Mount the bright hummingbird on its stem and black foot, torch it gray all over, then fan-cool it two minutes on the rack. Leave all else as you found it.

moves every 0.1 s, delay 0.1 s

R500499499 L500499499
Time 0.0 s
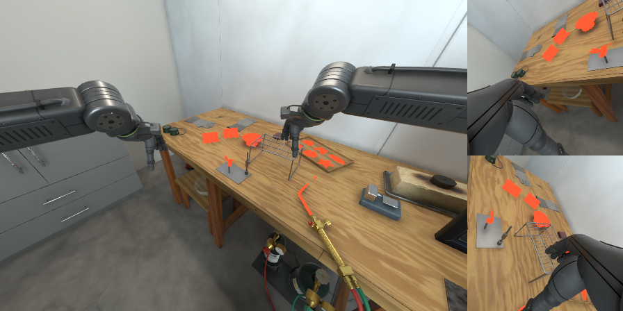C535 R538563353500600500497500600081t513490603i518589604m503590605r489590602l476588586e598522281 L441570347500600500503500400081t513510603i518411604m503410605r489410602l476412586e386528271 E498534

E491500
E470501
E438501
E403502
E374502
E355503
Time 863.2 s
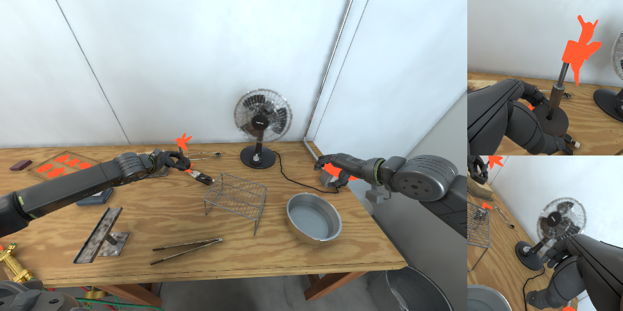C539 R566592335484594531457466583046t513510605i518568605m503569605r489569602l477571592e622577241 L449609366571567523531500405049t513492604i519431605m505430605r492465547l482465543e377573276 E513539

L555497472501519500500
L555498473500519499500
L554498473500519499500e514516518
L555498473500518499500e516517520
L554499472500517500500
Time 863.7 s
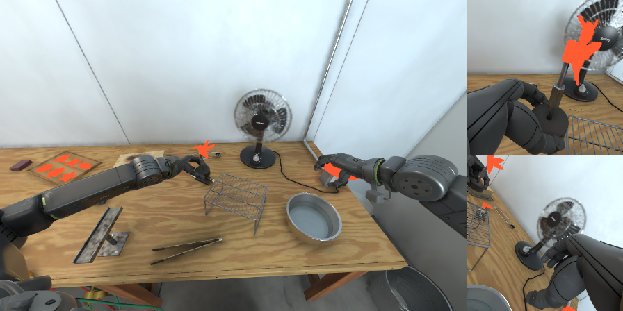C539 R566592335484594531457466583046t513510605i518568605m503569605r489569602l477571592e622577241 L471609356574567505507500400049t513492604i519431605m505430605r492465547l482465543e381579282 E513539

L554501472500516500500
L553505473500515500500
L551510474500513500500
L542515478500510500500
L530517484500507500500
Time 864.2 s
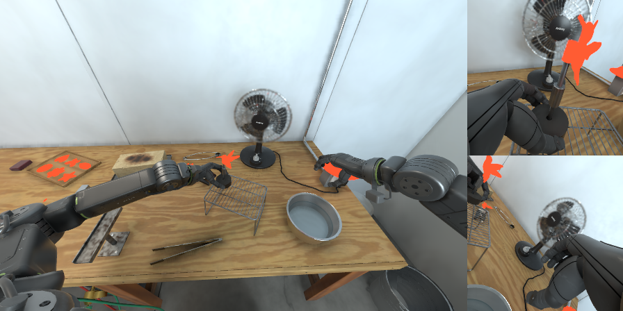C539 R566592335484594531457466583046t513510605i518568605m503569605r489569602l477571592e622577241 L489611347574567492489500401049t513492604i519431605m505430605r492465547l482465543e388586288 E513539

L517513490
hold
L503502497
hold
hold
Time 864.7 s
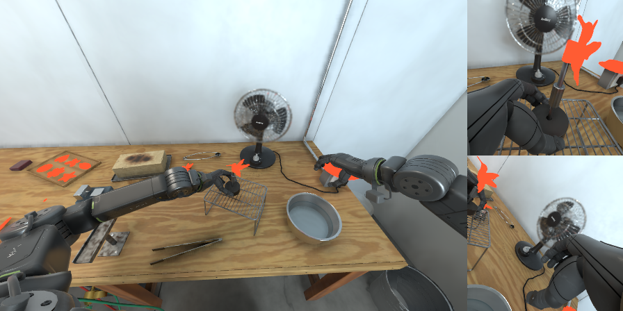C539 R566592335484594531457465583046t513510605i518568605m503569605r489569602l477571592e622577241 L495616344573567488484500401049t513492604i519431605m505430605r492465547l482465543e392592291 E513539

hold
hold
hold
L498498499
hold
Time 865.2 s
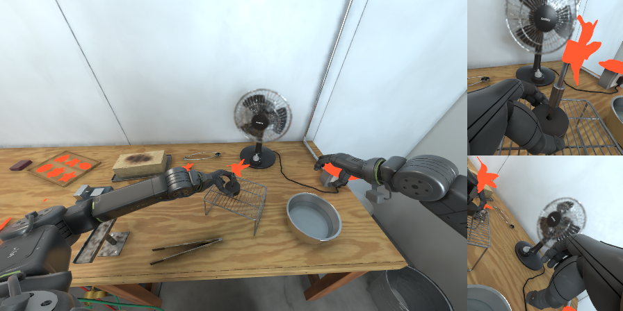C539 R566592335484594531457465583046t513510605i518568605m503569605r489569602l477571592e622577241 L495616344573567488484500401049t513492604i519431605m505430605r492465547l482465543e392592291 E513539

L498499499
hold
hold
hold
hold
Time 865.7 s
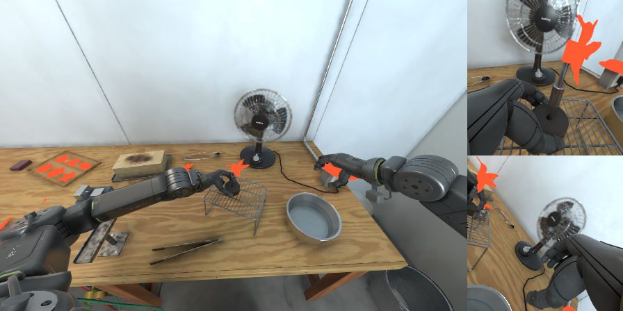C539 R566592335484594531457465583046t513510605i518568605m503569605r489569602l477571592e622577241 L495616344573567488484500401049t513492604i519431605m505430605r492465547l482465543e392592290 E513539

L499500499t502471494i500515498r499499500
L499502499
L498503499
L498504500
L498504500
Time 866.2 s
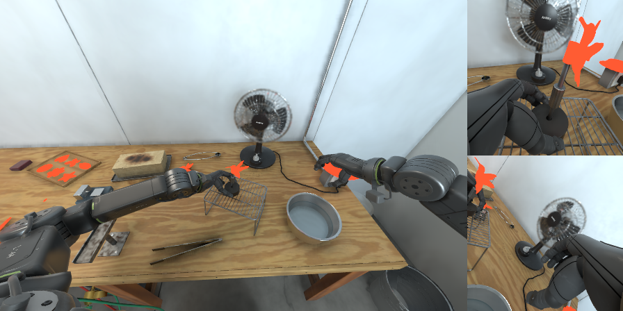C539 R566592335484594531457465583046t513510605i518568605m503569605r489569602l477571592e622577241 L494617344573567488484500401049t512492604i520431605m505430605r491464547l482465542e392592290 E513539

L498505500
L498505499
L498505499
L498505499
L498505499
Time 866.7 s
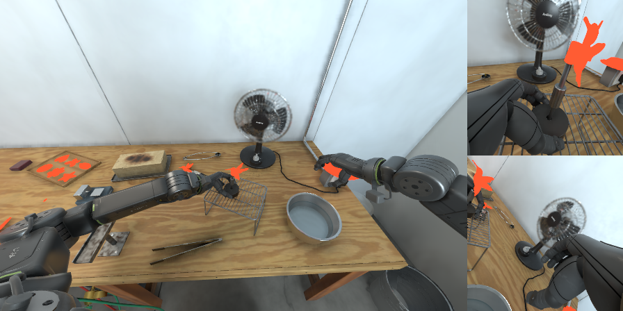C539 R566592335484594531457465583046t513510605i518568605m503569605r489569602l477571592e622577241 L494619344573567488484500401049t513492604i520431605m505430605r491464547l482465542e392592290 E513539

L500498499
hold
hold
hold
hold
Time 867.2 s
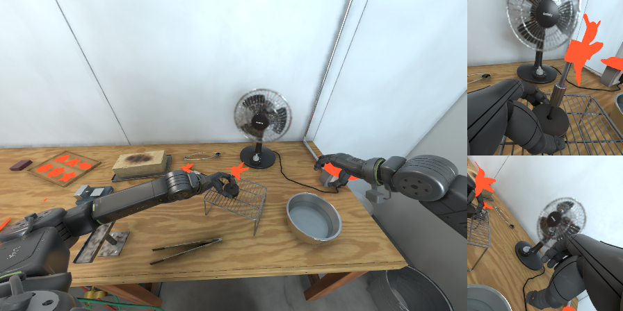C539 R566592335484594531457466583046t513510605i518568605m503569605r489569602l477571592e622577241 L494619344573567488484500401049t513492604i521431605m505430605r491464547l482465542e392592290 E513539

hold
L500499499t502481497i499510499m500510498
Lt500495500i500502500m500502500
Lt500501500i500499500m500499500
Lt500501500i500499500m500499500
